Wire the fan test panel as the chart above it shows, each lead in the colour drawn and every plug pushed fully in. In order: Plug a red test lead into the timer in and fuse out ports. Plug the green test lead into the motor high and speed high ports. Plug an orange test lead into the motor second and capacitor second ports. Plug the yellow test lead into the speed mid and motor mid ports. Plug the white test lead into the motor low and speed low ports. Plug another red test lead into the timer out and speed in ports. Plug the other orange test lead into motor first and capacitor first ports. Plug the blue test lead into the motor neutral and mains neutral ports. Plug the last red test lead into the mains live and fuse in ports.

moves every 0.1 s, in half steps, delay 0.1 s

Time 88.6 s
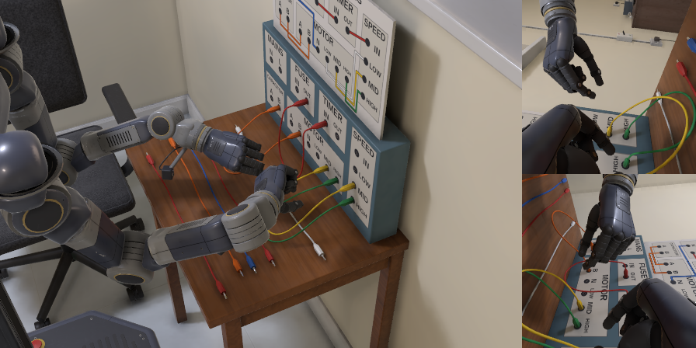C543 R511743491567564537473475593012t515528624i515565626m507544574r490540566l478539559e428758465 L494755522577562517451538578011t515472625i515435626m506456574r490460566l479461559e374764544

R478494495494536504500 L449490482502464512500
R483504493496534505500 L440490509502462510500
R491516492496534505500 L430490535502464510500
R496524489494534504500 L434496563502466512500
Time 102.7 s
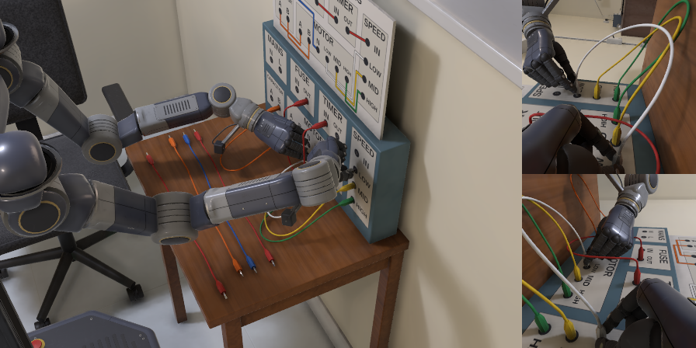C543 R539741505567564538454496589000t516538624i516559626m507545563r490543556l478542551e452738473 L521763544579561505468535588000t516464626i516443627m507455563r490457555l478458550e401753552

R510502502 L509500510
R511502505 L511500509
R510502507 L514500508
R512502507 L514500508t499476491
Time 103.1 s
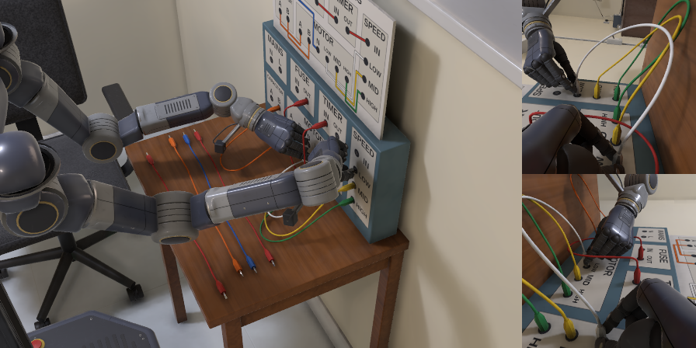C543 R539741506567564538454496589000t516538624i516559626m507545563r490543556l478542551e453738473 L522763544579561504468535588000t517463626i516442627m507455563r490457555l478458550e401752552

R513502506 L513500510
R514502504t499521491 L513500514
R514502502 L512502514
R514504504t497519492i504479491 L510500513
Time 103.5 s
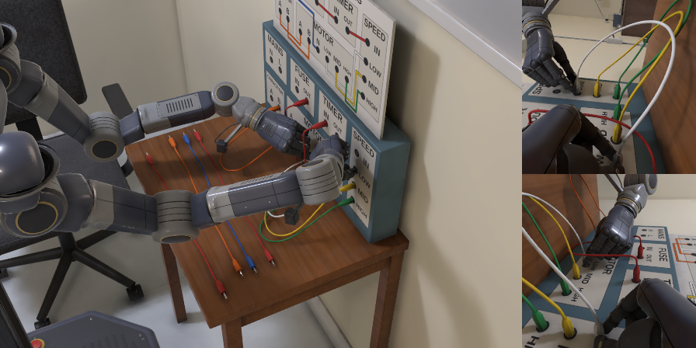C543 R540741506567564538454496589000t518540624i516559626m507545563r490543556l478542551e453737473 L523763544579561504468535588000t517463626i516442627m507455563r490457555l478458550e402751553

R513504506 L512500512
R507510503t502510496i502484493
R506512501t502504499i498491497m500500501r500499501
Rt503502500i499493498m500499502r500499502l501499501
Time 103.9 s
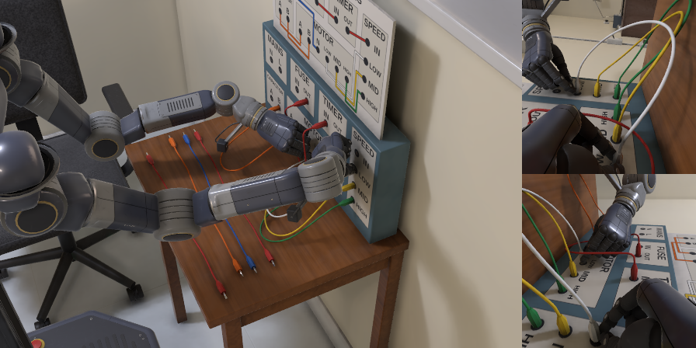C543 R541739507568563538454496589000t513547621i519554625m507545563r490543556l478542551e454736473 L523763545579561504469535588000t517463625i516442627m507455563r490457555l478458550e403751553

Rt503499501i500495498m499499504r500499503l501499502 Lt498477491
Rt502494503i500501500m499499511r500498509l501498508 L512500512
Rt502496502i500495499m499499509
R503510499t503495502i501495499m500500506 L510500511t498488496i502514495
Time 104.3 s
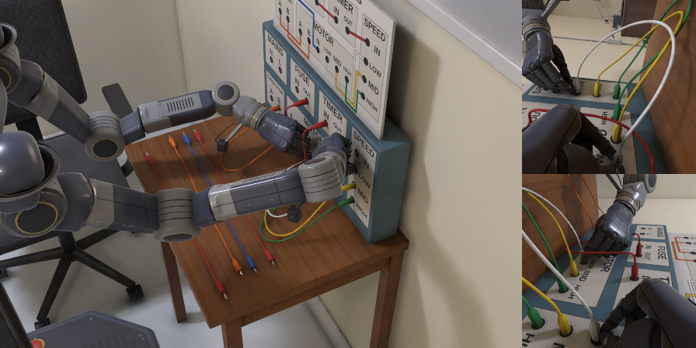C543 R541740507568563538454496589000t513547622i516558626m506543571r490541563l479540556e454736473 L523763544579561504468535588000t517463626i516442627m507455563r490457555l478458550e403751553

R501510498t502490502i500499499 L507500509t500499500i500501500
R499510497t502485502i499505499 Lt500502500i500499500
R499508497t502484503i499507500 L504500506t500503500i500498500
Rt502484503i499507500 Lt500505500i500498499
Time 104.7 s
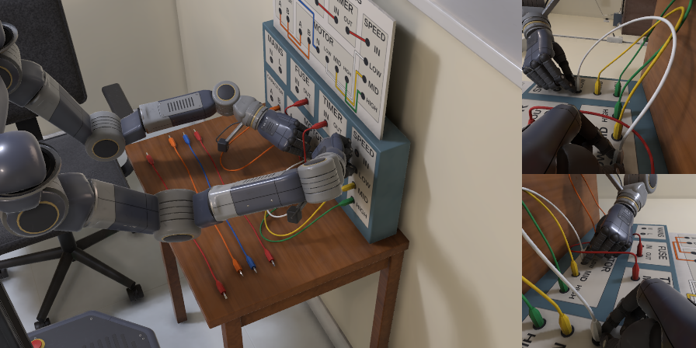C543 R541740507568563538454496589000t514541622i516560625m506544574r490540566l479539559e453737473 L524763546580560505468535588001t518463625i516439628m507455563r490457555l478458550e403751553

Rt501488502 Lt499508499i499494498m500501503r500501502l500501501
R492500499500502500500t500490501i500501500 L493502497500498500500t498509499i499489498m500500506r500502506l501502505
R480502496500504500500t499493501e485510509 L482502490500494500500t497508499i499490496m500500505r500501504l501501504
R471502492499506502500t499499500 L473502482501492498500t498502500i500498498m500500502r500503504l501501506
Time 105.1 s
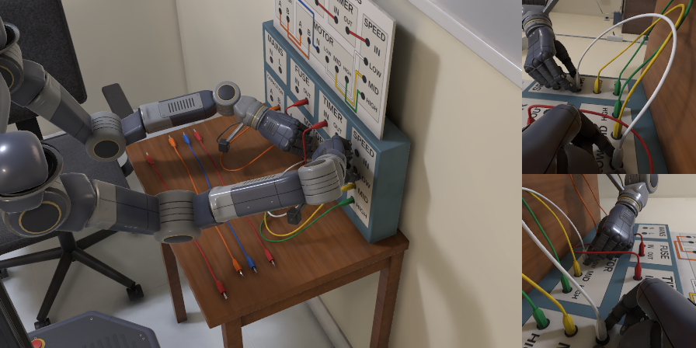C543 R541741506568564537455496589012t516527625i515564625m506544574r490540566l479539559e453738473 L524764546579561506467535588010t517470625i515435626m507456566r490458558l478459552e402752553

R465502489499506502500t499504500 L470502478501492498500t499498500i500504500m500502504r500501505
R474500491500504500500t499505499 L477502482500494500500i500506501m500501505l501501504
L489500491500496500500m500500505r500499503l500500502
Lt500499500m500500502r500500502l500500501
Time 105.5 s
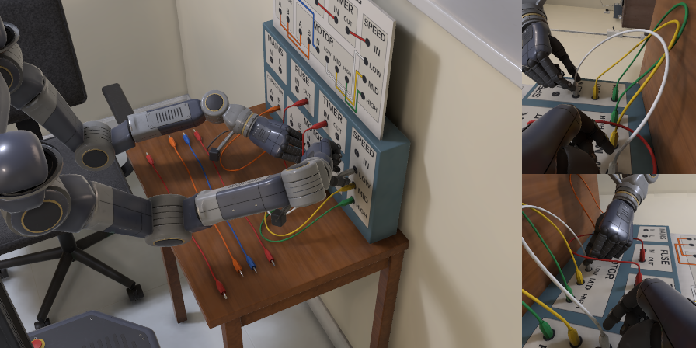C543 R535742504569564534459496591011t515529624i515564625m506544574r490540566l479539559e448742474 L518764542579560511462535585010t515471624i515435625m507457572r490460564l479461559e395756549

Lm499500501
hold
R496498500
hold
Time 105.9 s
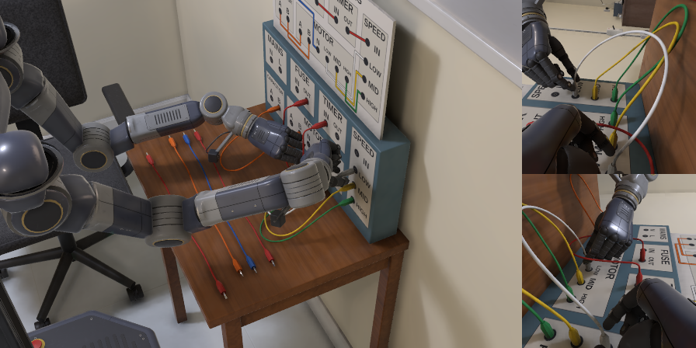C543 R535742504569564534459496591010t515530624i515564625m506544574r490540566l479539559e448742474 L518765542579560511462535585009t515471624i515436625m506457574r490460566l478461559e395756549

hold
hold
hold
hold
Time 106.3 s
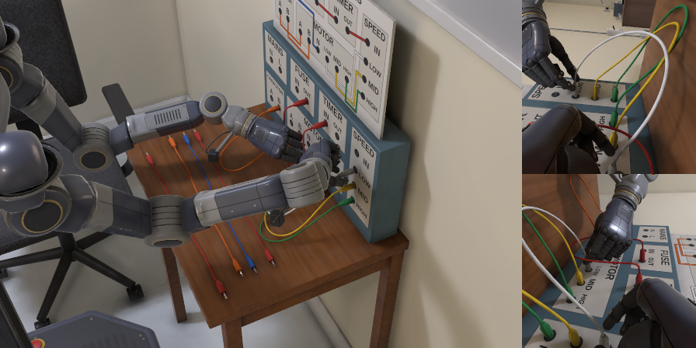C543 R535742504569564534459496591010t515530624i515564625m506544574r490540566l479539559e448742474 L518764542579560511462535585009t515471624i515436625m506457574r490460566l478461559e395756549

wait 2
Rt500499500
Rt500503500i500496500
hold
Rt500504500i500495500
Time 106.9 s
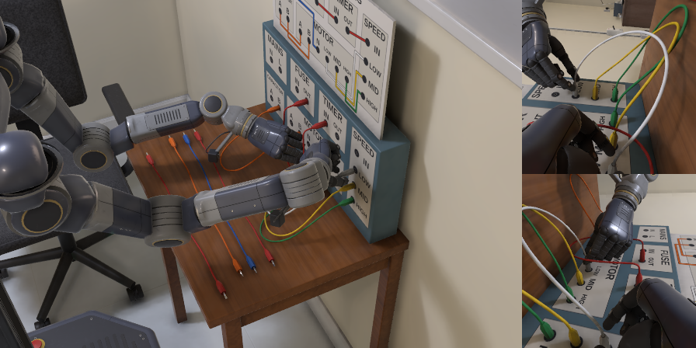C543 R535742504569564534459496591008t515531624i515562625m506544574r490540566l479539559e448742474 L518764542579560511462535585009t515471624i515436625m506457574r490460566l478461559e395756549

Rt500503500i501495500
Rt500503500i501495500
Rt500503500i501495500
R500498500t500503500i500498500
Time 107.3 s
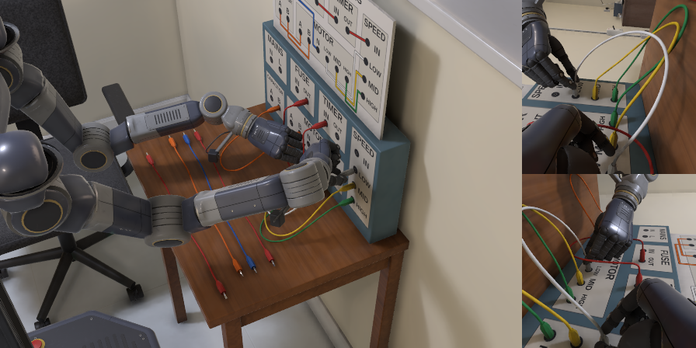C543 R535742504569564534459496591001t515534624i516557626m506544574r490540566l479539559e448742474 L518764542579560511462535585009t515471624i515436625m506457574r490460566l478461559e395756549

R502498501t500500501
R506498502t500506498i501492497m500500499r500500499l500500499
R507498503t501514495i503484494m500500497r500500497l500500497
R507496503t502520492i504480491
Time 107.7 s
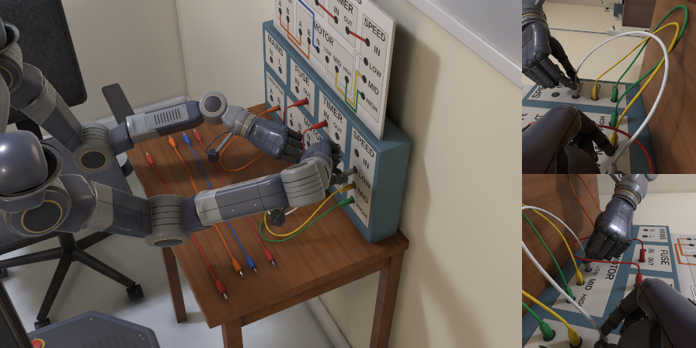C543 R536742505568564534458496591000t516535624i516555625m506544573r490540565l479539559e448741474 L518764542579560511462535585009t515471624i515436625m506457574r490460566l478461559e395756549

R508496501m500500497r500500497l501500497
R510496502t501519493m500500497r500500497l501501498
R512494503m500500497l501501498
R514494504m500500497r500500497l500500498
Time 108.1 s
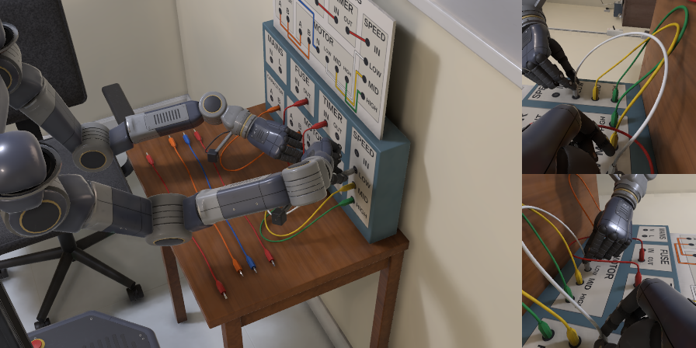C543 R536741505568565534458496591000t517535624i516554625m506544569r490540561l479540555e449740474 L518764542579560511462535585009t515471624i515436625m506457574r490460566l478461559e395756549

R513496506
R513498506t498519493i503483493m500500497r500501497l500500498
R514500504
R514500502
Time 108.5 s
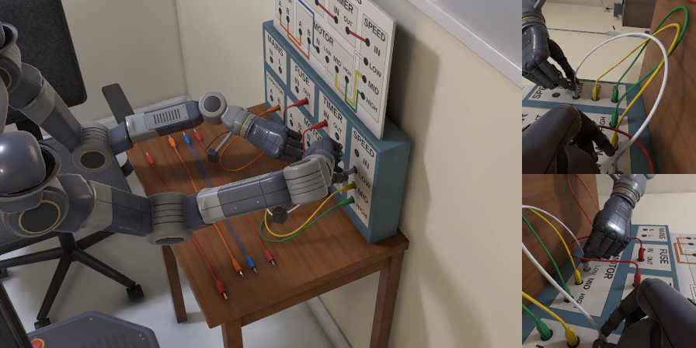C543 R536741505568565534458496591000t517535624i516554625m506544567r491541559l479540553e449740475 L518764542579560511462535585009t515471624i515436625m506457574r490460566l478461559e395756549

R512496498m500500497r499501498l500501499
R511494500
R513494501
hold
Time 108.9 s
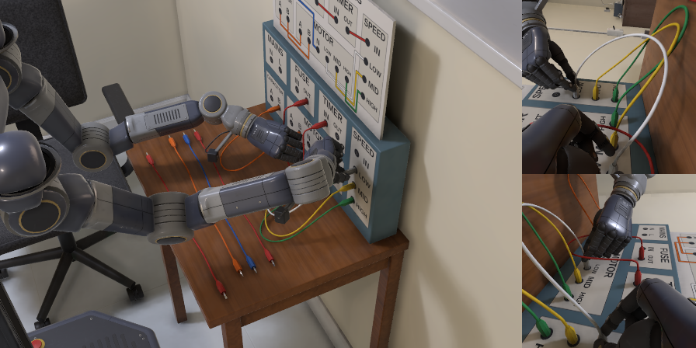C543 R537741505568565534458496591000t517536624i516555625m506544563r490542556l479541552e450740474 L518764542579560511462535585009t515471624i515436625m506457574r490460566l478461559e395756549

hold
R504498500t499510497i502490497 L504500502t500501500i500499500
R497500497t500499500i500499500 L505500504
R488494493t500498500i499501500 L497492503
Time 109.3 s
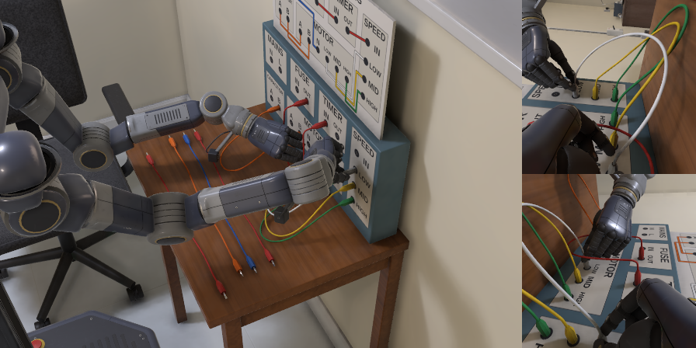C543 R537741505568565534458496591000t517535624i517555626m506544563r490542556l479541552e450740474 L519764542579560511462535585010t515471624i515436625m506457574r490460566l478461559e396756549

R479484489t500497500i499502499 L485480500
R468470484t500496500i499503499 L468468497
R458462482t499494500i499509500m500500502r500499502l500499502 L455462494
R449466478t499496500m500499507l500499504e488506508 L445468487
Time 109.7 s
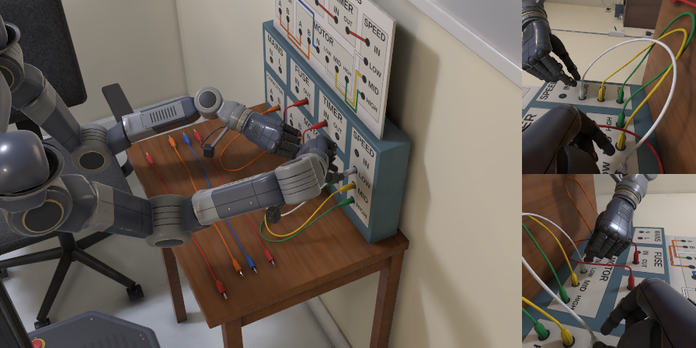C543 R531736502569564534459496591006t517531624i516559625m506544563r490542557l478541552e447742474 L513759542579560511462535585011t515472624i515435625m506457574r490460566l478461559e392758549

R439476474m500500505r500499506l500499503 L437478479
R436484472t499499500m500500503r500499504l501498503 L432486475
R436492472i500501500m500500502l501498503 L436492472
R445496476r500500502 L448496475
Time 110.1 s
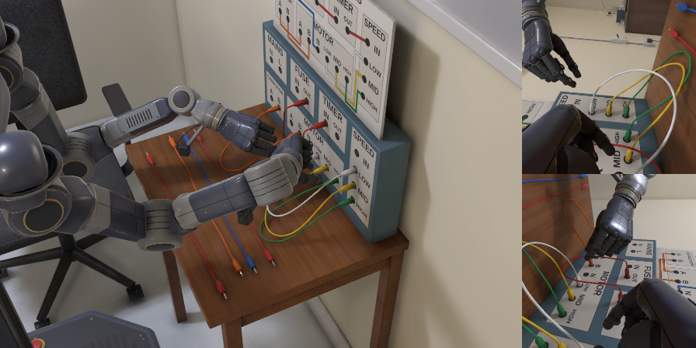C543 R517732496569564534459496591011t516528624i515565625m507543569r490540562l479538556e442746474 L499755537579560511461535585011t515472624i515435625m506457574r490460566l478461559e381763546

R460498483m500500502r500500502 L460496483
R478498490m500500502r500500502l500500501 L478498490
Rm500500502r500500502
Rm500500502r500500502l500501501
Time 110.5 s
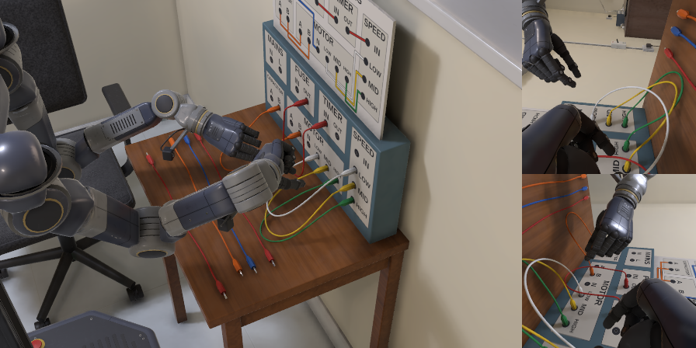C543 R512732493569564534459496591011t516528624i515566625m507543571r490540564l479538558e440748473 L494755534579560511461535585011t515472624i515435625m506457574r490460566l478461559e376764544

Rm500500502
R498498499500502500500m500500502l501501501 L496498498
R492496499500508500500 L488496493501492503500
R486494498499516502500 L475494487502484505500
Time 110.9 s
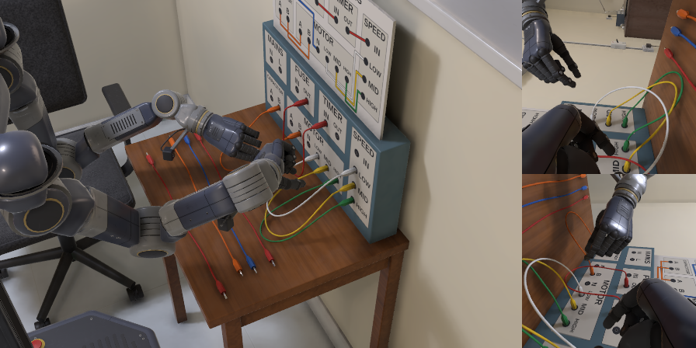C543 R512732493569564533460496592011t516528624i515566625m507543573r490540566l479539559e440748473 L493755534579560512461535585011t515472624i515435625m506457574r490460566l478461559e376764544

R480492496499526502500e471512511 L465492480501474507500
R476492494499532502500 L458492477500468509500
R476492494499534502500 L454490476500466509500
R476494494501536503500 L452490479500466509500
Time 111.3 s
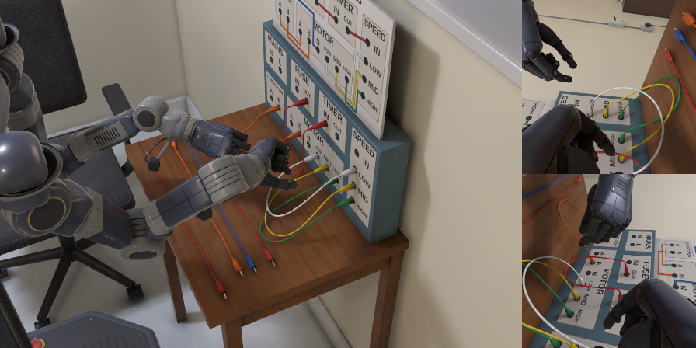C543 R508730492573565518480496598011t516528624i515566625m507543574r490540566l479539559e434751475 L485754530571565527442531575011t515472624i515435625m506457574r490460566l478461559e370765541

R476508494501534503500 L447492501500466509500
R477526492499532502500 L440496528500464509500
R476540490499532502500 L441502551502464510500
R476546490501532503500 L447508567502466510500
